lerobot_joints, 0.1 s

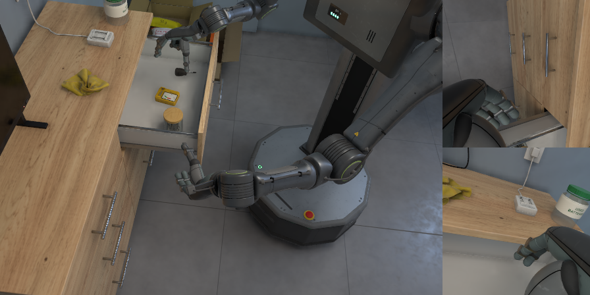R joints -14 30 130 -8 -90 81, 424 -503 791, 28 2 -96, 37 -92 9, 112, tips 18 -9 148, 29 121 149, 7 121 149, -12 49 78, -25 47 70. L joints 47 4 65 54 -96 96, 729 -20 931, -19 -97 -14, -21 -10 97, 90, tips 18 -2 148, 25 -110 149, 5 -109 149, -15 -110 145, -33 -112 128. Torso joints 742. Camera 1109 498 1863, -43 -43 -80, -77 64 7
{"right_j1.pos": -13.9, "right_j2.pos": 29.9, "right_j3.pos": 129.7, "right_j4.pos": -8.4, "right_j5.pos": -89.8, "right_j6.pos": 81.2, "right_grip.pos": 98, "right_thumb_x.pos": 18.3, "right_thumb_y.pos": -8.8, "right_thumb_z.pos": 148.1, "right_index_x.pos": 28.5, "right_index_y.pos": 120.8, "right_index_z.pos": 149.1, "right_middle_x.pos": 7.1, "right_middle_y.pos": 120.8, "right_middle_z.pos": 149.1, "right_ring_x.pos": -12.1, "right_ring_y.pos": 48.9, "right_ring_z.pos": 77.7, "right_little_x.pos": -25.4, "right_little_y.pos": 46.6, "right_little_z.pos": 70.4, "left_j1.pos": 47.3, "left_j2.pos": 4.2, "left_j3.pos": 64.5, "left_j4.pos": 54.0, "left_j5.pos": -96.0, "left_j6.pos": 96.0, "left_grip.pos": 79, "left_thumb_x.pos": 17.8, "left_thumb_y.pos": -1.9, "left_thumb_z.pos": 148.0, "left_index_x.pos": 25.4, "left_index_y.pos": -109.6, "left_index_z.pos": 149.5, "left_middle_x.pos": 5.1, "left_middle_y.pos": -109.4, "left_middle_z.pos": 149.5, "left_ring_x.pos": -14.7, "left_ring_y.pos": -110.1, "left_ring_z.pos": 144.9, "left_little_x.pos": -32.9, "left_little_y.pos": -111.8, "left_little_z.pos": 127.9, "t1.pos": 742.0}

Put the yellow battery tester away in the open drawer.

{"right_j1.pos": -13.4, "right_j2.pos": 30.2, "right_j3.pos": 136.2, "right_j4.pos": -10.7, "right_j5.pos": -96.8, "right_j6.pos": 86.4, "right_grip.pos": 98, "right_thumb_x.pos": 18.3, "right_thumb_y.pos": -8.9, "right_thumb_z.pos": 148.4, "right_index_x.pos": 28.5, "right_index_y.pos": 120.7, "right_index_z.pos": 149.1, "right_middle_x.pos": 7.1, "right_middle_y.pos": 121.0, "right_middle_z.pos": 149.1, "right_ring_x.pos": -12.1, "right_ring_y.pos": 48.1, "right_ring_z.pos": 77.6, "right_little_x.pos": -24.7, "right_little_y.pos": 46.6, "right_little_z.pos": 69.9, "left_j1.pos": 47.3, "left_j2.pos": 4.2, "left_j3.pos": 64.5, "left_j4.pos": 53.9, "left_j5.pos": -95.9, "left_j6.pos": 96.0, "left_grip.pos": 79, "left_thumb_x.pos": 17.9, "left_thumb_y.pos": -2.0, "left_thumb_z.pos": 148.0, "left_index_x.pos": 25.4, "left_index_y.pos": -109.8, "left_index_z.pos": 149.4, "left_middle_x.pos": 5.2, "left_middle_y.pos": -109.6, "left_middle_z.pos": 149.5, "left_ring_x.pos": -14.6, "left_ring_y.pos": -110.1, "left_ring_z.pos": 144.2, "left_little_x.pos": -32.7, "left_little_y.pos": -111.4, "left_little_z.pos": 127.5, "t1.pos": 742.0}
